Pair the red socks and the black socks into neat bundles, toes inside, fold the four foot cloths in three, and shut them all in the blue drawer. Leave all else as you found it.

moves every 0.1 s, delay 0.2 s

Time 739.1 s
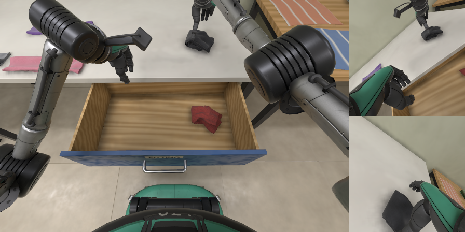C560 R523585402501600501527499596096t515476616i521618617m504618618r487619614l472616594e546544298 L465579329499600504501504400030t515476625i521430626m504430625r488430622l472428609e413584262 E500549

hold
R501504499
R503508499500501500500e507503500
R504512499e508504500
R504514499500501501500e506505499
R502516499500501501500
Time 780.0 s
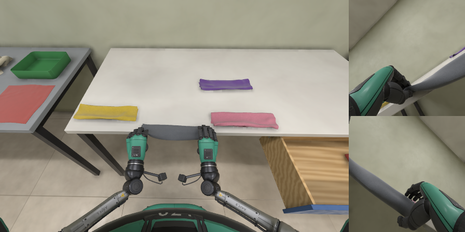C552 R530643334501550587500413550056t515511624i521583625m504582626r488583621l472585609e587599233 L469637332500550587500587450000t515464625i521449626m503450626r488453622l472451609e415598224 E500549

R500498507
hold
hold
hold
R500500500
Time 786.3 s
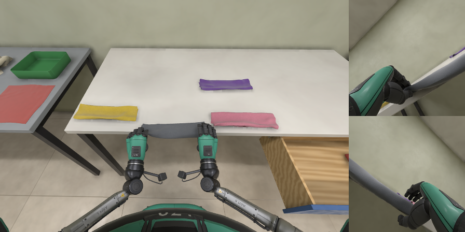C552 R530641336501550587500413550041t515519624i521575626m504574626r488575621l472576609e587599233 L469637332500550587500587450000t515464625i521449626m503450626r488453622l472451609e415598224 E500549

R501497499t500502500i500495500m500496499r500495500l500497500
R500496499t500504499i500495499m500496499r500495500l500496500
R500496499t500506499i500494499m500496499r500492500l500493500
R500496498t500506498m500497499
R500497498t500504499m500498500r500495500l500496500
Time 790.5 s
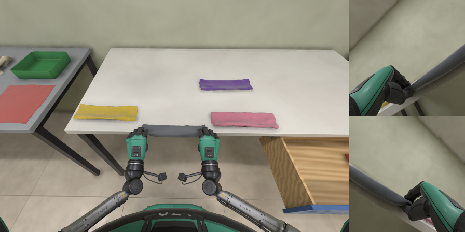C552 R530636333501552585500415552000t517542622i522556626m505552625r487547622l472549609e590597230 L469637332500552585500585448000t515464625i521449626m503450626r488453622l472451609e414598223 E500549

R500489502491500500500 L499488502491500500500e501499488
R501488502489500500500 L499488503489500500500
R501487503488500500500 L499488503488500500500t506456477
R500487504487500500500 L499488504487500500500
R500488504487500500500 L499488504487500500500t505457477i497524488
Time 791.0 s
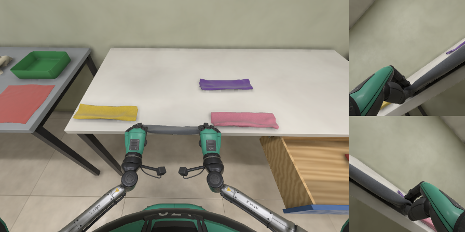C552 R530631334501566575500425566000t517542622i522556626m505552625r487547622l472549609e593596228 L468632333501566575500575434000t516463625i521448626m503451626r488453622l472451609e415598218 E500549

R501488504486500500500 L500488506486500500500i497525488
R501488505485500500500e507496513 L500488506485500500500
R500489505485500500500 L500489506484500501500
R500490505484500500500 L500490505484500501500
R500490504484500501500 L500490504484500500500
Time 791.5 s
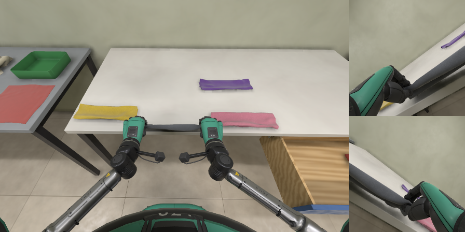C552 R530625335501584554501446584000t517542622i522556626m505552625r487547622l472549609e595594232 L468626335500584554500554416000t516462625i522447626m503451626r488453622l472451609e413597223 E500549

R500490503485499501500 L500490502484500500500
R501490501485499500500 L500490501485500500500
R501491500485500500500 L500490501486500500500
R500491500486500500500 L500491501486500500500e499498523
R500492500487500500500 L500492500487501500500
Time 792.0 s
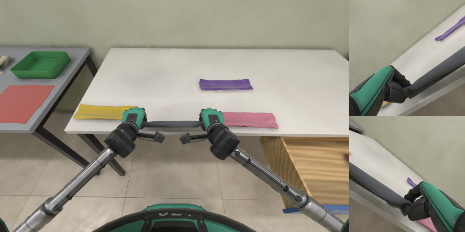C552 R530621336500595532500468595000t517542622i522556626m505552625r487547622l472549609e595593241 L468622335500595532500532405000t516462625i522447626m503451626r488453622l472451609e411597235 E500549

R500492499489500500500 L500492499488501500500
R500493499490500500500 L500493499490500500500
R501494499491500500500 L500494500492500500500
R501496499493500500500 L500496500493500500500
R500498500496500500500
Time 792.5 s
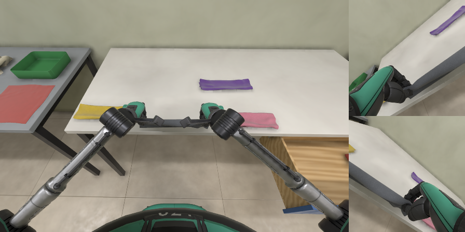C552 R530618334500599512500488599000t517542622i522556626m505552625r487547622l472549609e593593249 L468619334501599513499513401000t516462625i522447626m503451626r488453622l472451609e412596244 E500549

R500499500 L499499500
hold
hold
hold
hold
B500498500
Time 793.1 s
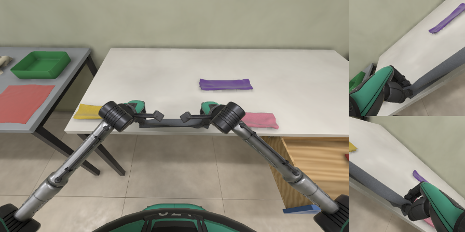C552 R530617334500600509500491600000t517542622i522556626m505552625r487547622l472549609e592593250 L468618334500600509499509400000t516462625i522447626m503451626r488453622l472451609e413596245 E500549

B499494500
B498490500
L502499499 B498486500
B497482500
B496478499
B495474499
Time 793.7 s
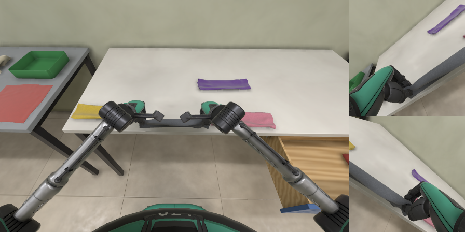C552 R530617334500600509500491600000t517542622i522556626m505552625r487547622l472549609e593593250 L468618334501600509499509400000t516462625i522447626m503451626r488453622l472451609e414596245 E500549

B495470500
B494466500
B494462499
B493459499
B493457499
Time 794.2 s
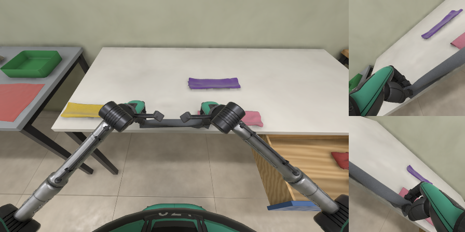C552 R530617334500600509500491600000t517542622i522556626m505552625r487547622l472549609e595593250 L468618334501600509499509400000t516462625i522447626m503451626r488453622l472451609e415596245 E500549

B492454499
B492451499
B491449500
B491447500
B491444499
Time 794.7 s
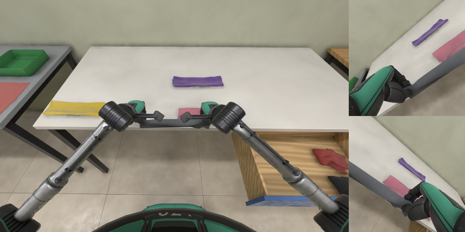C552 R530617334500600509500491600000t517542622i522556626m505552625r487547622l472549609e595593250 L468618334501600509499509400000t516462625i522447626m503451626r488453622l472451609e416596245 E500549

B491443499
B490442499
B490441499
B490440499
B490441499
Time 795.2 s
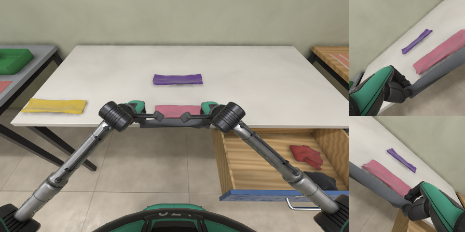C552 R530617334500600509500491600000t517542622i522556626m505552625r487547622l472549609e595593249 L468618334501600509499509400000t516462625i522447626m503451626r488453622l472451609e416596244 E500549

B490441499
B490440499
B490441499
B490442499
B490443499
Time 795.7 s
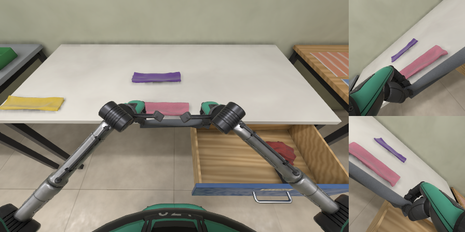C552 R530617334500600509500491600000t517542622i522556626m505552625r487547622l472549609e595593249 L468618334501600509499509400000t516462625i522447626m503451626r488453622l472451609e416596244 E500549

B491445499
B491447499
B491449499
B492451500
B493453500
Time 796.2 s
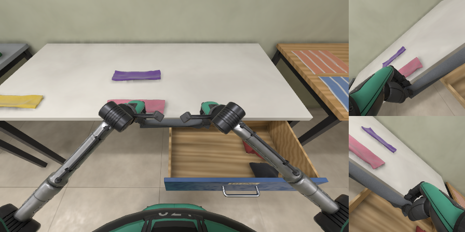C552 R530617334500600509500491600000t517542622i522556626m505552625r487547622l472549609e592593250 L468618334500600509499509400000t517462625i522447626m503451626r488453622l472451609e412596245 E500549

B493456499
B493460499
B493463499
B494466500
B495470500
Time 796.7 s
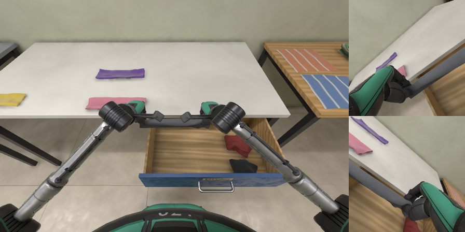C552 R530617334500600509500491600000t517542622i522556626m505552625r487547622l472549609e594593250 L468618334500600509499509400000t517462625i522447626m503451626r488453622l472451609e414596245 E500549

B496474500
B496477499
B497481499
B498486500
B498490500
